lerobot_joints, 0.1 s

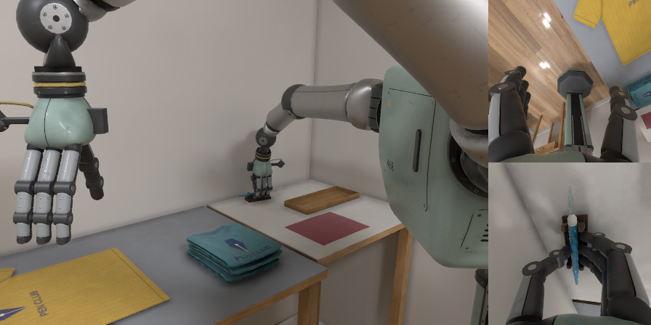R joints 92 55 130 37 49 22 45, 373 -877 34, 13 -23 -96, -46 85 -27, 8, tips 0 -6 143, 23 24 147, 0 21 147, -23 24 147. L joints 134 11 -131 76 -72 48 -122, 603 126 335, 0 0 -100, 0 -100 0, 126, tips 0 76 145, 23 -74 147, 0 -74 147, -23 -74 147. Torso joints 717. Base. Camera 354 606 521, 5 -97 -24, -100 -5 0
{"right_j1.pos": 91.7, "right_j2.pos": 55.0, "right_j3.pos": 130.4, "right_j4.pos": 37.1, "right_j5.pos": 49.3, "right_j6.pos": 22.3, "right_j7.pos": 45.4, "right_grip.pos": 7, "right_thumb_x.pos": 0.0, "right_thumb_y.pos": -5.6, "right_thumb_z.pos": 143.2, "right_index_x.pos": 23.0, "right_index_y.pos": 24.3, "right_index_z.pos": 147.2, "right_middle_x.pos": 0.0, "right_middle_y.pos": 20.5, "right_middle_z.pos": 147.1, "right_ring_x.pos": -23.0, "right_ring_y.pos": 23.6, "right_ring_z.pos": 146.7, "left_j1.pos": 133.6, "left_j2.pos": 10.5, "left_j3.pos": -130.9, "left_j4.pos": 76.3, "left_j5.pos": -71.7, "left_j6.pos": 48.4, "left_j7.pos": -122.2, "left_grip.pos": 100, "left_thumb_x.pos": 0.0, "left_thumb_y.pos": 75.7, "left_thumb_z.pos": 144.9, "left_index_x.pos": 23.0, "left_index_y.pos": -74.1, "left_index_z.pos": 146.5, "left_middle_x.pos": 0.0, "left_middle_y.pos": -74.0, "left_middle_z.pos": 146.5, "left_ring_x.pos": -23.0, "left_ring_y.pos": -74.0, "left_ring_z.pos": 146.5, "t1.pos": 716.9, "forward.pos": 0.0, "left.pos": 0.0, "turn_left.pos": 0.0}

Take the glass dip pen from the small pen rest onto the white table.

{"right_j1.pos": 92.0, "right_j2.pos": 54.9, "right_j3.pos": 130.2, "right_j4.pos": 37.3, "right_j5.pos": 49.4, "right_j6.pos": 22.3, "right_j7.pos": 45.4, "right_grip.pos": 0, "right_thumb_x.pos": 0.0, "right_thumb_y.pos": -0.6, "right_thumb_z.pos": 141.7, "right_index_x.pos": 23.0, "right_index_y.pos": 24.7, "right_index_z.pos": 147.2, "right_middle_x.pos": 0.0, "right_middle_y.pos": 17.3, "right_middle_z.pos": 146.2, "right_ring_x.pos": -23.0, "right_ring_y.pos": 23.2, "right_ring_z.pos": 146.7, "left_j1.pos": 133.6, "left_j2.pos": 10.5, "left_j3.pos": -130.9, "left_j4.pos": 76.2, "left_j5.pos": -71.7, "left_j6.pos": 48.5, "left_j7.pos": -122.2, "left_grip.pos": 100, "left_thumb_x.pos": 0.0, "left_thumb_y.pos": 75.7, "left_thumb_z.pos": 144.9, "left_index_x.pos": 23.0, "left_index_y.pos": -74.0, "left_index_z.pos": 146.5, "left_middle_x.pos": 0.0, "left_middle_y.pos": -74.0, "left_middle_z.pos": 146.5, "left_ring_x.pos": -23.0, "left_ring_y.pos": -74.0, "left_ring_z.pos": 146.5, "t1.pos": 716.7, "forward.pos": -0.1, "left.pos": -0.1, "turn_left.pos": 0.0}
